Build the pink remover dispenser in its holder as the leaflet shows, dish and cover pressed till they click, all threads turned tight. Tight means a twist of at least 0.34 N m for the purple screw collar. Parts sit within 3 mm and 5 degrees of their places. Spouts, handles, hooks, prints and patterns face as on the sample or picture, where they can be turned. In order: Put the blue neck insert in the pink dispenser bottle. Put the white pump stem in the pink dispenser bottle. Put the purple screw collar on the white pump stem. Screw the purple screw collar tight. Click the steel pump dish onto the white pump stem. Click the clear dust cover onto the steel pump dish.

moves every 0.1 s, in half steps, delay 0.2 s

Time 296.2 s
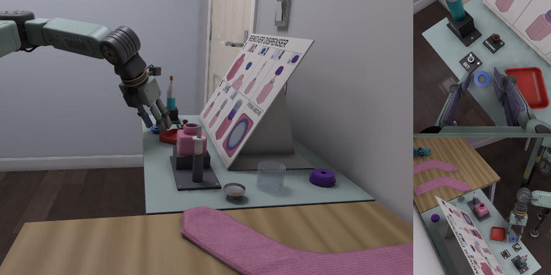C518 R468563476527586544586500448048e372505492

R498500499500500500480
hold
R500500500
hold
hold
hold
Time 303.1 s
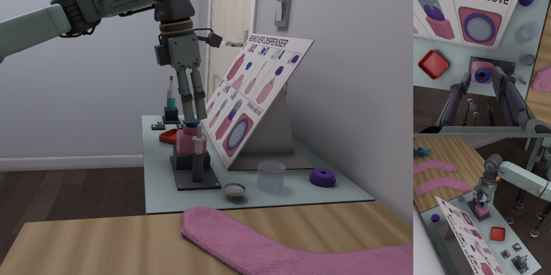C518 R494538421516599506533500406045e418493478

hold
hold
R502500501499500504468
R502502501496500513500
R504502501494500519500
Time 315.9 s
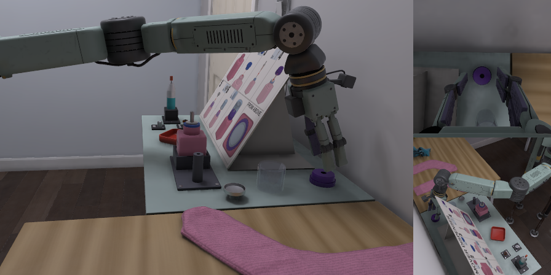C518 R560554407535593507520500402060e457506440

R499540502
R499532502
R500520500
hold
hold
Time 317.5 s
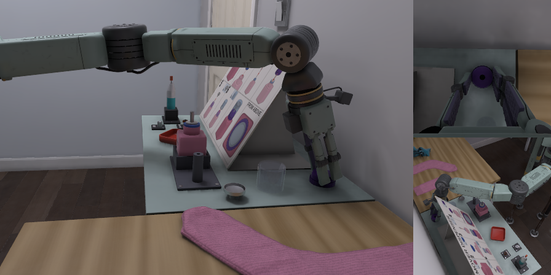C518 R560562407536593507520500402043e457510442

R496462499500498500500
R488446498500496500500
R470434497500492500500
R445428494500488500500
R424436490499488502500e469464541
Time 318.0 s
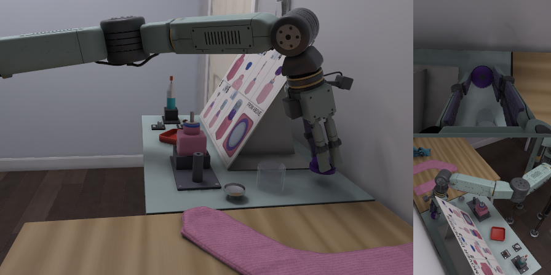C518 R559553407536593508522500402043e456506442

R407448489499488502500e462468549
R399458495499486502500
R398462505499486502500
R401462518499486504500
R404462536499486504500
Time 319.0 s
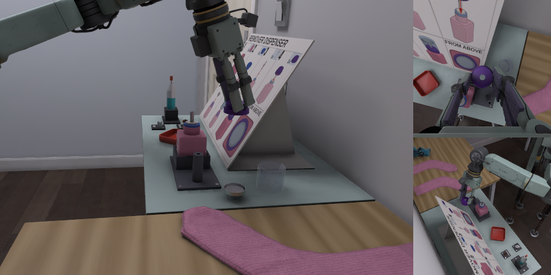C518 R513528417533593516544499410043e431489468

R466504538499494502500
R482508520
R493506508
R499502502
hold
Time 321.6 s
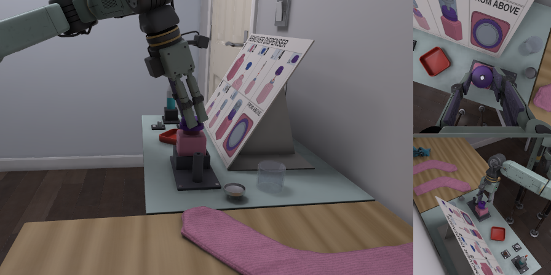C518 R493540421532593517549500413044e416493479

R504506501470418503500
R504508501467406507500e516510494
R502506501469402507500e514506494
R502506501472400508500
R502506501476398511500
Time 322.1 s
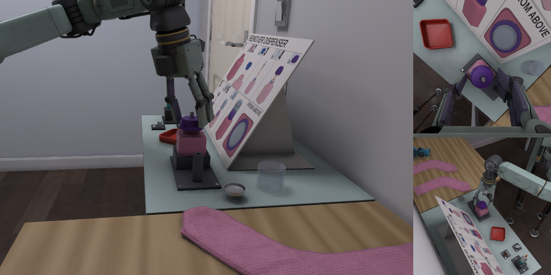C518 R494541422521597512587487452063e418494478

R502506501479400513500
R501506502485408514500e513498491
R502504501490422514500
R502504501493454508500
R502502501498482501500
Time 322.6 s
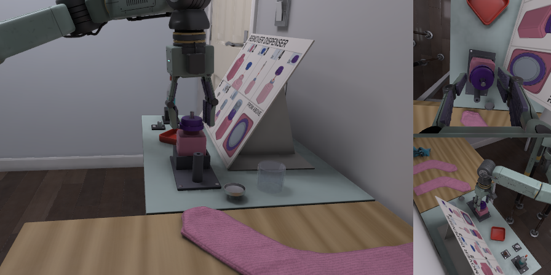C518 R494543422502600502588497547063e422493476

R500500500
hold
R500500500500502500460
R500502500500504500460
R500504500500514500460
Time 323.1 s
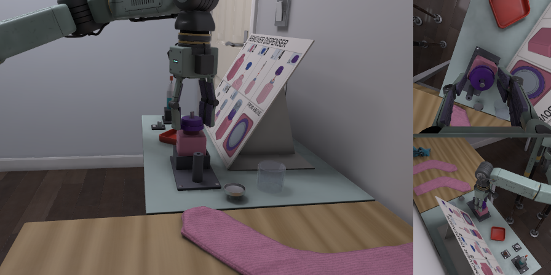C518 R494544422500600500581500559063e422493476

R500502500500548500460
R500500500500584500460
R500502500500606500490
R500502500500608500490
R500502500500608500490
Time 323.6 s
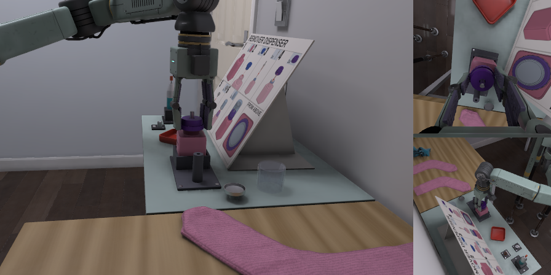C518 R494544422500600500598500520049e423496476

R500502500500606500500e500500500
R500502500500608500500
R500502500500608500500
R500502500500610500500e502506501
R500502500500608500500e496492501
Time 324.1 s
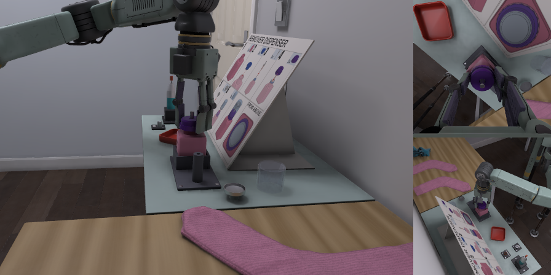C518 R494544422500600500578500437049e424498476

R500502500500606500500
R500502500500606500500e499506502
R500502500500610500500e498494499
R500502500500608500500
R500502500500610500500
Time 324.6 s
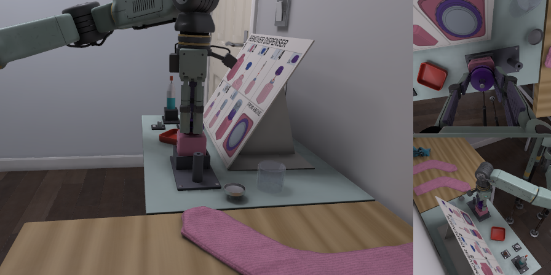C518 R494544422500600500482500402049e424498477

R500502500500608500500e500502500
R500502500500608500500e496488499
R500500500500610500500
R500502500500608500500e504512501
R500502500500606500500e498494499
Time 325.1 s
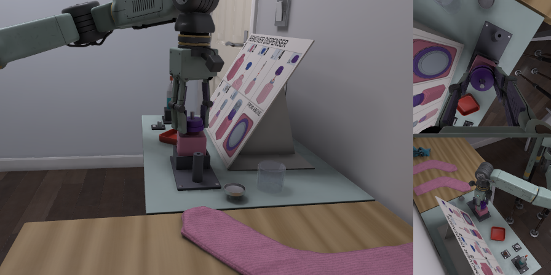C518 R494544422500600500408500461049e424499477

R498502499500608500500
R498502499500608500500
R500502500499606502500e501494498
R500502500499610502500
R498502501500610500500
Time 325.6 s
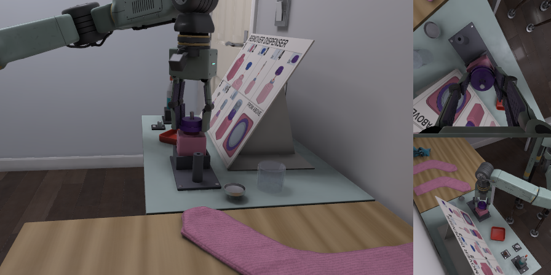C518 R494545422501600500416501554049e424499477

R498502501500610500500e502508501
R500502500502606501500e497482497
R500502500502606501500
R499502502500606500500
R499502502500600500500
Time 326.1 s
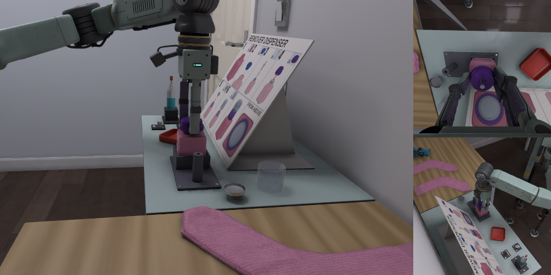C518 R494545422500600500499500600049e424499477

R499500502500566500500
R500500500502524501500
hold
hold
R499500502500496500513
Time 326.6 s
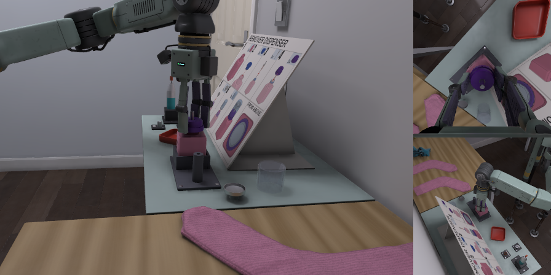C518 R494545422500600500553500585049e425502477

R499500502500486500500
R500500500500450500500
R500500500500414500500
R500500500500394500500
R500500500500390500500
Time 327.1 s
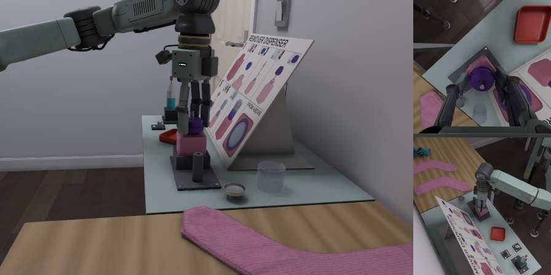C518 R494545422500600500539500592059e424501477

R500500500500390500500
R500500500500388500500
R500500500500390500500
R501500498500390500500
R500500500500388500500e490464493
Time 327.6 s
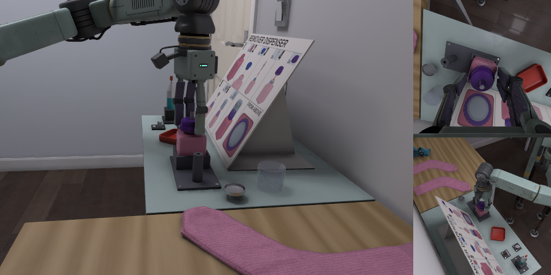C518 R494545422500600500437500578062e422493476

R500500500500390500500e493480496
R500498500500388500500e498496499
R500500500500390500500
R500500500500392500500e499502502
R500500500500390500500e499504502
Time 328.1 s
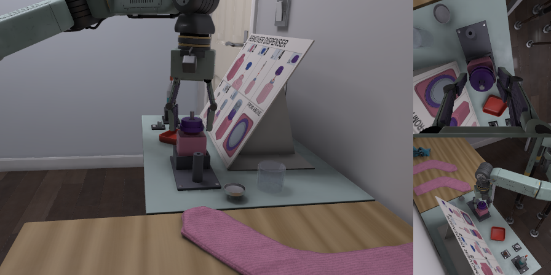C518 R494545422500600500400500497062e421489475

R500500500500388500500e498496499
R499500502500388500500e499502502
R500500500501390498500
R500502500500390500500e501508502
R500500500500390500500e502506501
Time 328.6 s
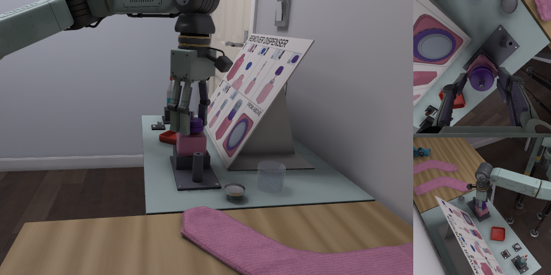C518 R494545422500600500457500409062e421488475

R500500500500390500500e501498498
R500498500500388500500e500500500
R500500500500390500500
R500500500500388500500e500500500
R500500500500390500500e502504501
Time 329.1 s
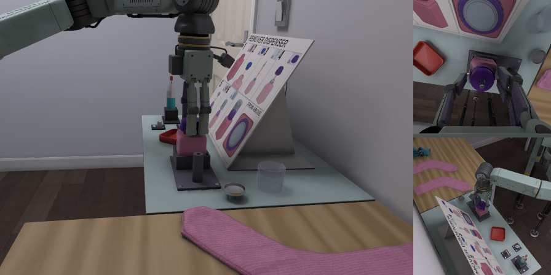C518 R494545422500600500544500410062e421489475

R500500500500390500500e502502501
R500500500500390500500e504508501
R500500500500390500500
R500502500500394500500
R500500500500412500500
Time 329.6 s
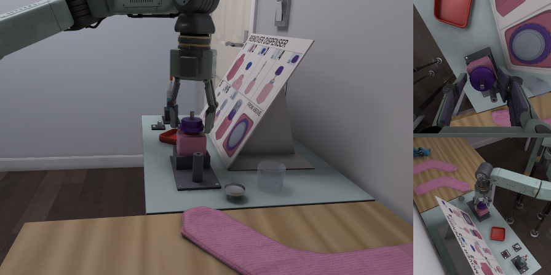C518 R494545422500600500600500500062e421489475

R500498500500434500500e495484494
R500500500500448500500
R500500500500454500500e489452480
R500500500500464500500e483426468
R500498500500480500500
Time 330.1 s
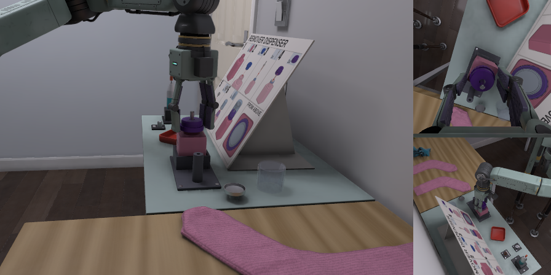C518 R494545422500600500580500559062e420484473

hold
hold
hold
R500500500500504500460
R500502500500514500460e505522512
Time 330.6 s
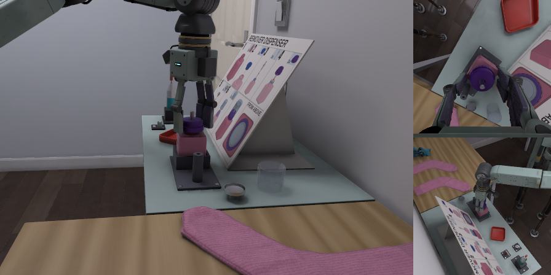C518 R494545422500600500569500572062e418475469

R500504500500550500460e515568532
R500502500500586500460e517578532
R500502500500604500460
R500502500500610500490
R500502500500612500490
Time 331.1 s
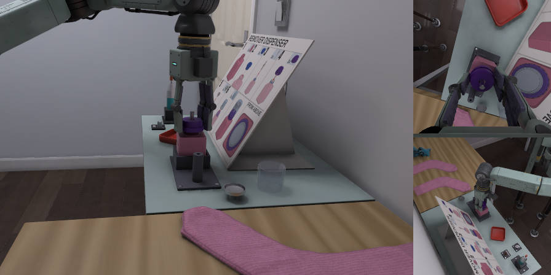C518 R494545422500600500589500545049e420485474

R500502500500608500490
R500502500500608500500
R500502500500610500500e505518504
R500502500500608500500
R500502500500606500500
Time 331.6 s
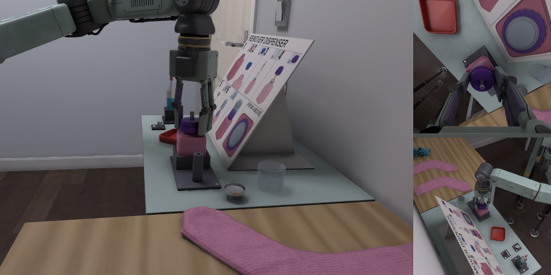C518 R494545422500600500586500449049e422493476

R500502500500592500500
R500502500500576500500
R500502500500566500500
R500502500500564500500
R500502500500564500500
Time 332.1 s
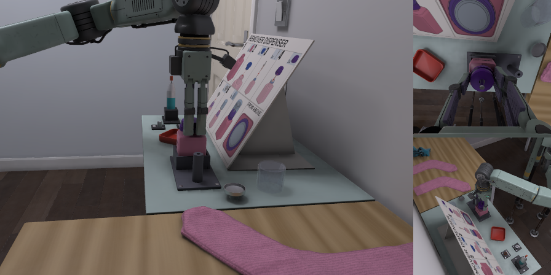C518 R494545422500600500517500402049e423498477

R500502500500564500500
R500502500500564500500e496492501
R500502500500564500500
R500502500500564500500
R500502500500564500500
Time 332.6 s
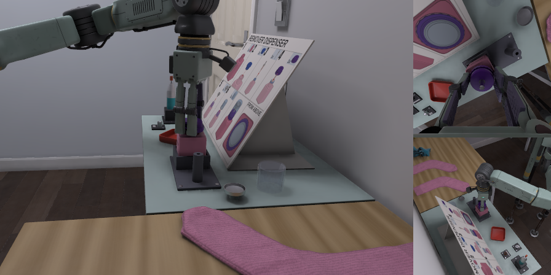C518 R494545422500600500455500411049e424499477

R500502500500564500500
R500502500500564500500e502508501
R500502500500556500500e498492499
R500502500500548500500
R500502500500544500500
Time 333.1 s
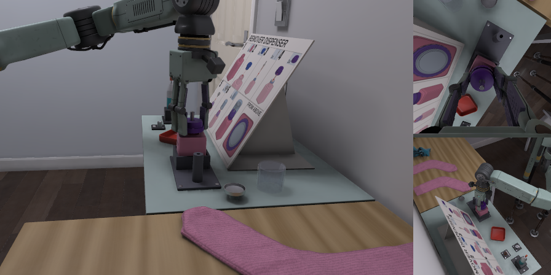C518 R494545422500600500417500445049e424501477

R500502500500542500500
R500502500500542500500e498500501
R500502500500542500500e494480498
R500502500500542500500
R500502500500542500500
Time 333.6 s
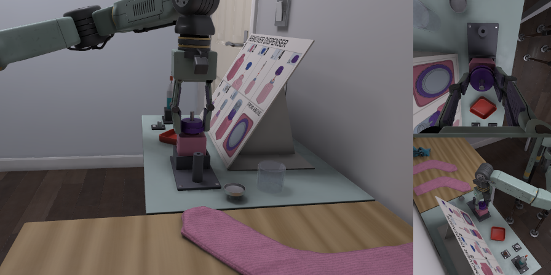C518 R494545422500600500401500487049e424499477

R500502500500544500500
R500502500500544500500
R500502500500542500500
R500502500500542500500
R500502500500542500500
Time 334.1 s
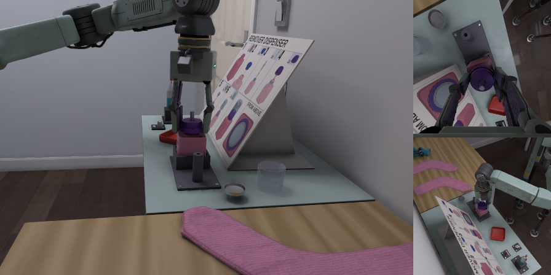C518 R494545422500600500402500522049e424500477

R500502500500542500500e496488499
R500502500500542500500e492474498
R500502500500542500500
R500502500500542500500
R500502500500544500500
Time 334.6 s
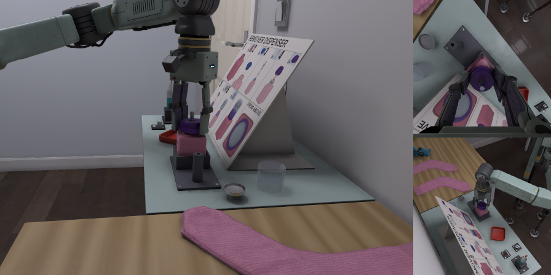C518 R494546422500600500420500560049e424499477

R500502500500544500500
R500502500500542500500
R500502500500542500500
R500502500500542500500
R500502500500542500500e498498501
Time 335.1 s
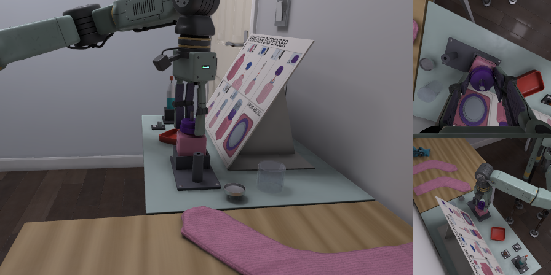C518 R494546422500600500446500584049e424500477

R500502500500544500500e492478500
R500502500500544500500
R499502502500542500500
R500500500500500500500
hold
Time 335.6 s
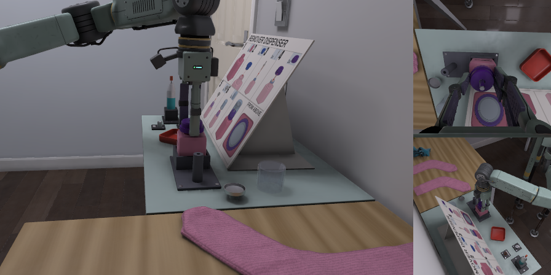C518 R494546422500600500482500598049e424499477

hold
hold
hold
R500500500500502500500
R500500500500516500500
R500500500500528500500
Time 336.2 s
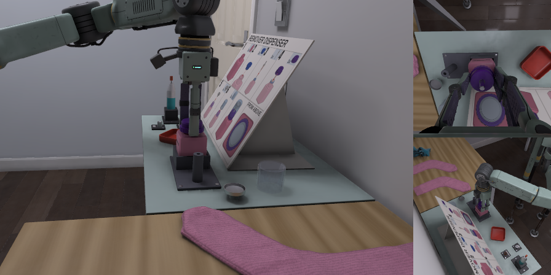C518 R494546422500600500483500599049e424499477

R500500500500522500500
R500500500500512500500
hold
hold
R500500500500508500512
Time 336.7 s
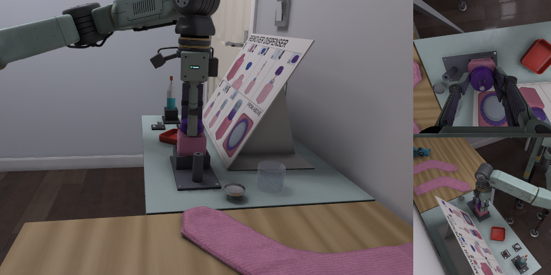C518 R494546422500600500493500600049e424500477

hold
hold
hold
R500490500
R500470500
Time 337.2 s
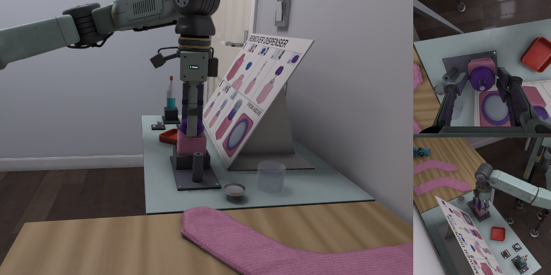C518 R494546422500600500497500600061e424500477

R501456498499488498500
R504450493496466493500
R511456484493444489500
R516464475489432488500
R519472466486428490500
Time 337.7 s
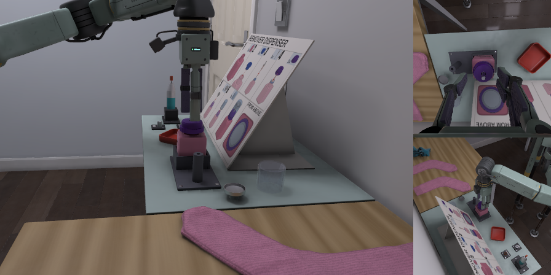C518 R495535420505600498475503597061e423494476

R522478461484428489500
R525486457484428491500
R525492459482428490500
R522502461480428492500
R522508461475428493500
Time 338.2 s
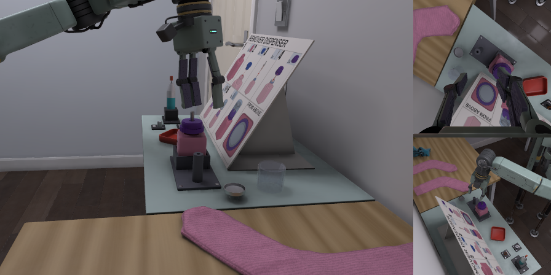C518 R501530411516598492426517565061e423489474

R524514461473428494500
R522520463473428494500e508514500
R522528463472430496500e513530504
R522536461470432497500e514530502
R522540463468432497500e510522501
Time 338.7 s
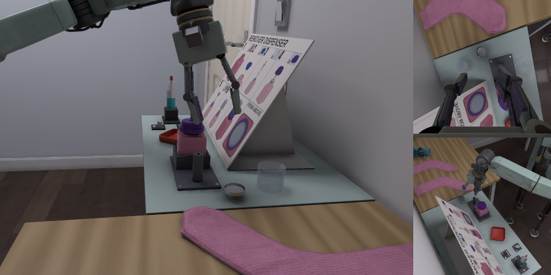C518 R507534401530594485405530501061e424489473

R522544463467432498500
R519546466465434500500
R517546472463436499500
R513544479463438499500
R509538484464446502500
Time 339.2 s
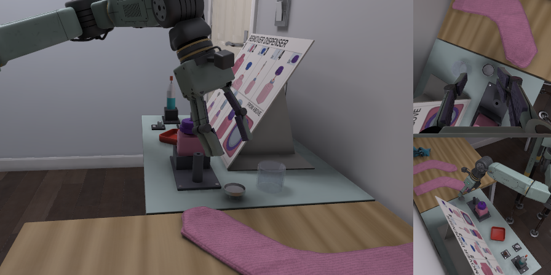C518 R513546391543588479428519434061e428496473

R505538489470456502500
R504536495479468502500
R501528498487482500500
hold
R500502500498498499500
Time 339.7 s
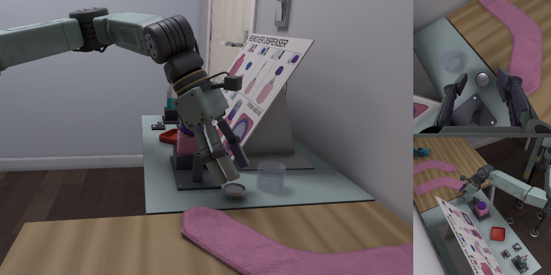C518 R514556388550583475455500410061e428503475

hold
hold
R500516500502502501495
R500530500
R500534500
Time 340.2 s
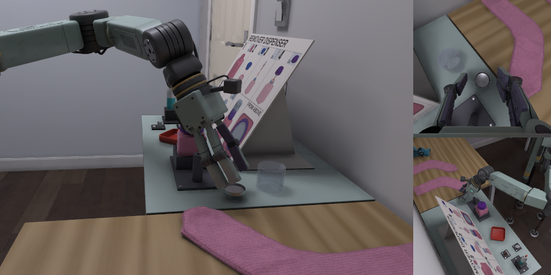C518 R514557388550583475456500410060e428503475

R498528499
R498518499
hold
hold
hold
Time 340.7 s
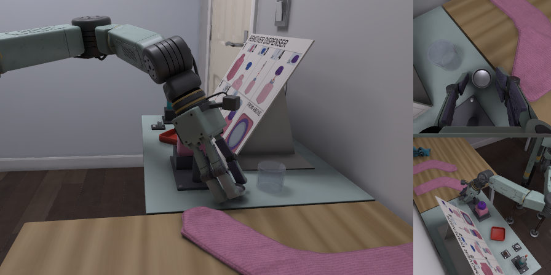C518 R514563388550583475456500410056e429506475

R500500500500500500460
R500500500500500500460
R500500500500500500460
R500500500500500500460
R500500500500500500460
R500500500500500500490
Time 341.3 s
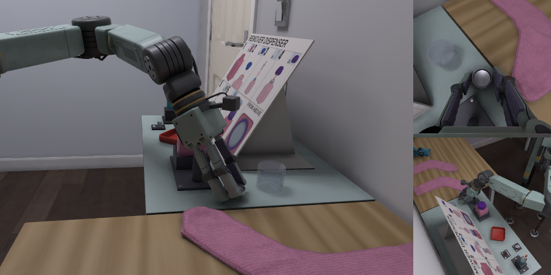C518 R514563388550583475456500410039e429506475

R500500500500500500490
R500500500500500500490
R500494500
R500482500
R498468506500496500500
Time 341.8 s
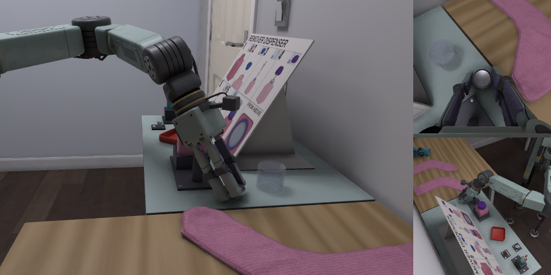C518 R514563388550583475456500410038e429506475

R495458515500492500500
R489450530500486500500
R482442547500482500500
R474442557499482502500
R472442567499484502500
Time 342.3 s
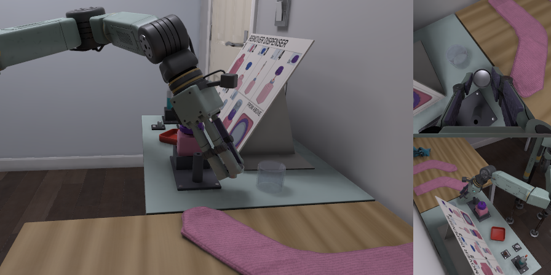C518 R512553393552583479462500407038e426501476

R469442574500484500500
R467444574500488500500
R471450569502490501500
R475458561502490501500
R479468548500492500500
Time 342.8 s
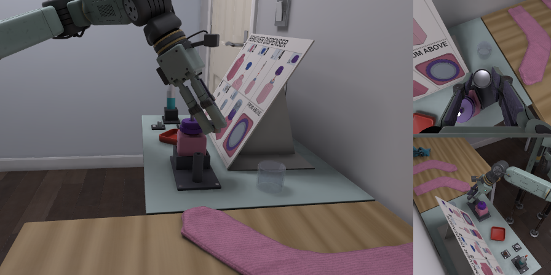C518 R504536412554583487476500403038e406493484

R485476537500494500500
R491486522
hold
R499498502499498502500
R500500500
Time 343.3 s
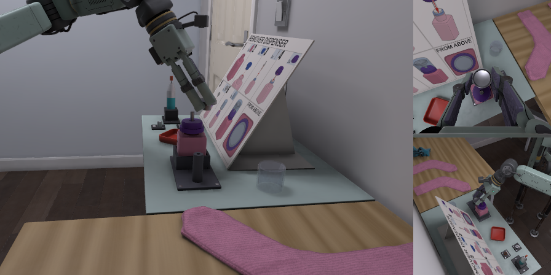C518 R500531421555583489480500402038e399492486

R500500500500500500500
R498500501
R493500502
R491500502
R489502501
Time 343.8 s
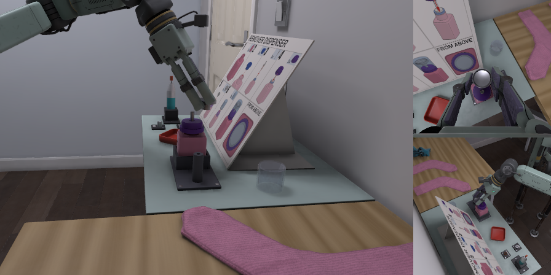C518 R499531421555583489481500402038e398492486

R489502503
R489500503
R489500503
R489500503
R489500503
